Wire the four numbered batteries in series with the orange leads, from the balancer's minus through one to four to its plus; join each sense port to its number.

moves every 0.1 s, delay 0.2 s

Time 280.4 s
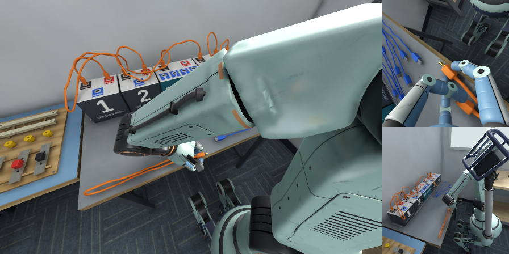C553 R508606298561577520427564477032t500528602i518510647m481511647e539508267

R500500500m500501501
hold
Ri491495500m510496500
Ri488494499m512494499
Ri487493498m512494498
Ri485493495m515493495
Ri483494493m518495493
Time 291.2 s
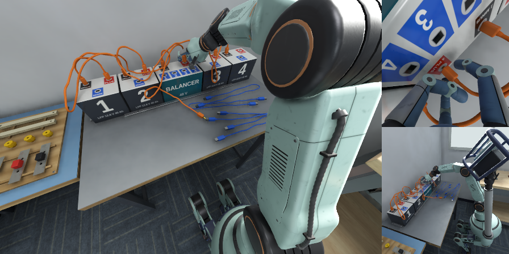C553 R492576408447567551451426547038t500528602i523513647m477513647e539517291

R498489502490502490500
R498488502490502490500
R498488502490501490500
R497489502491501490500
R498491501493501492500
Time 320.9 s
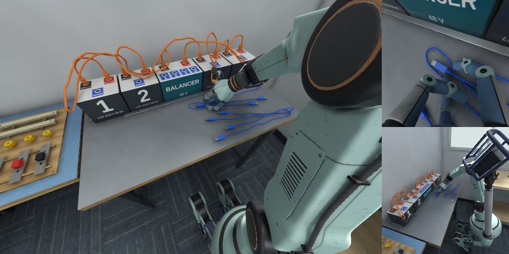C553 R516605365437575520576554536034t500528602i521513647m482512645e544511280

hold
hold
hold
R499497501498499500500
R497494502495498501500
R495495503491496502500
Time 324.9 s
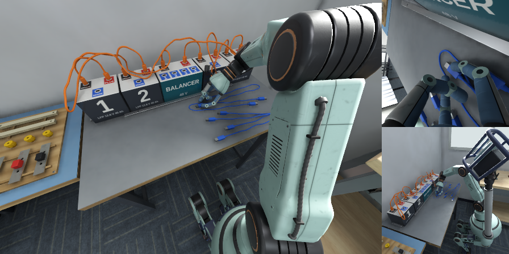C553 R511603364433571477567571523029t500528602i517510647m483510646e546522300

R501504497
R501502498
R501502500
R500502500
hold
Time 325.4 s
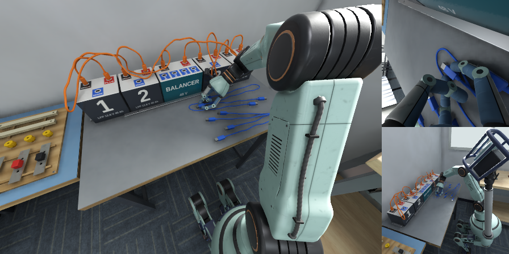C553 R511606363433571477567571523029t500528602i517510647m483510646e546522300

hold
hold
R500501500
hold
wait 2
Ri487493498m513493498
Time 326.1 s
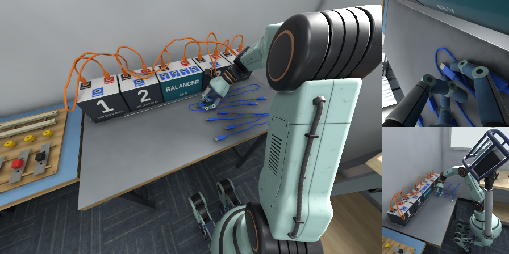C553 R512607363433571477567571523028t500528602i517509646m483509646e546522300

hold
Ri486493497m514493497
Ri481493492m518493494
Ri479495491m520495492
Rm520496492
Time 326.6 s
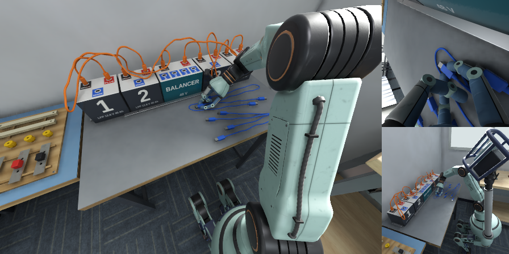C553 R512607363433571477567571523022t500528602i514504648m486505648e546522300

Ri480498492
hold
hold
R504494491
R508487482502498499500
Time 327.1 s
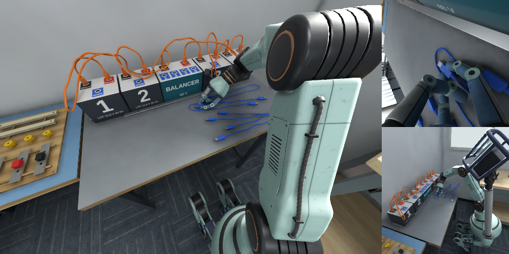C553 R512607363433571477567571523021t500528602i513502649m486503649e546522300

R508481481509493496500
R506479484515488494500
R504478490517486492500
R503476495517486492500
R501475500517486492500
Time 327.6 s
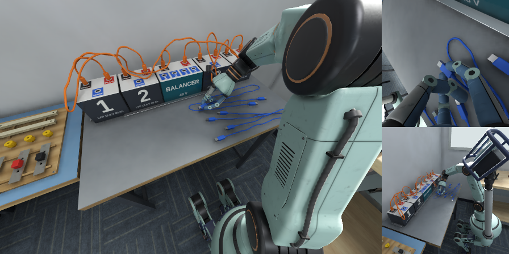C553 R515598356440578481567561542021t500528602i513502649m486503649e545515289

R499475503518485492500
R497477507518485492500
R496477510518486492500
R495479513518486492500
R494480514518486493500
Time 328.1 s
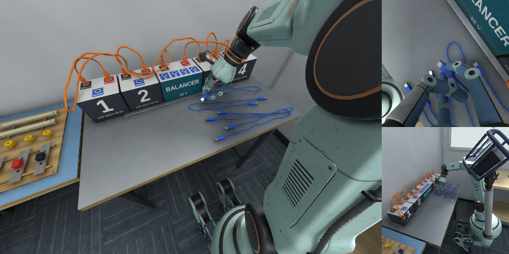C553 R516587357455589494559535573021t500528602i512502649m486503649e543510276

R494482515518486493500
R494483516518486492500
R493484517518486492500
R493484518518486492500
R493485518518485492500
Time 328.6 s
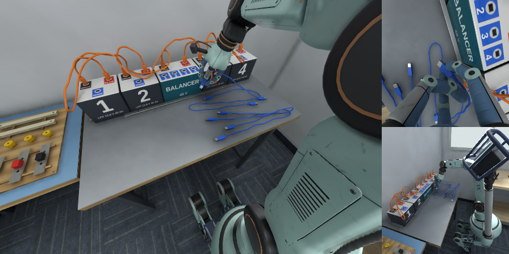C553 R513575366468593517536495593021t500528602i512502649m486503649e542508269

R493487519518486493500
R493489519518486493500
R493490519518486492500
R492491520518486492500
R492492521519486493500
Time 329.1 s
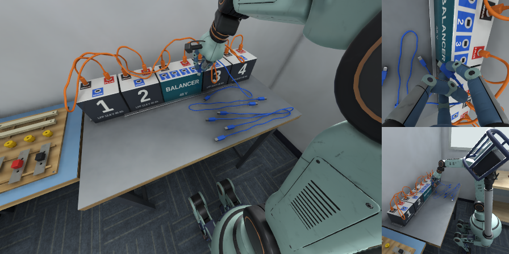C553 R509568377473587540507460591021t500528602i512502649m486503649e543507267

R491494522519486493500
R492498522517487493500
R492505521510492495500
R493510518504497498500
R496508510
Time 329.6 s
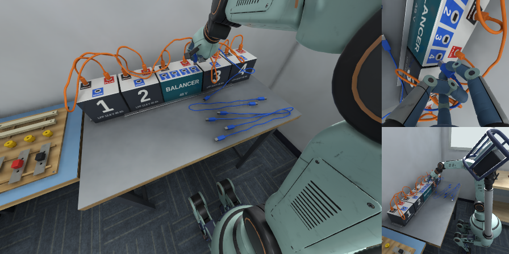C553 R504565390471575559479434572021t500528602i512502649m486503649e542507267

R499503503
hold
hold
hold
R500500499
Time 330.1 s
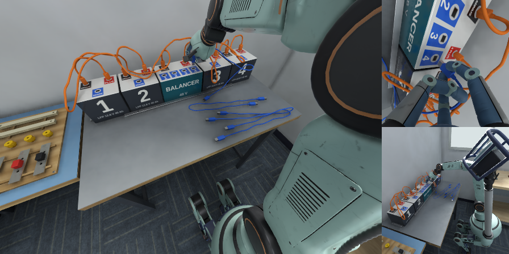C553 R502568393471574560478433571021t500528602i512502649m486503649e541508272

R501505499
R501510499500499499500
R500511499
R500508499
R500505500
